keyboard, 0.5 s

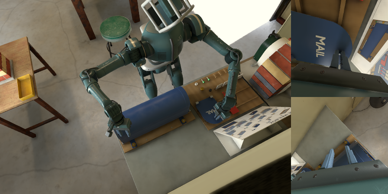R -198 956 296, 12 96 -26, -98 16 12, 36. L 397 1225 481, -12 99 -9, 38 -4 -92, 7. Base. Camera 2023, -8 87 48, 100 9 0

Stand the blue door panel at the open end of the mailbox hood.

L> a22 r56 w13 k14 e14 l4 x7
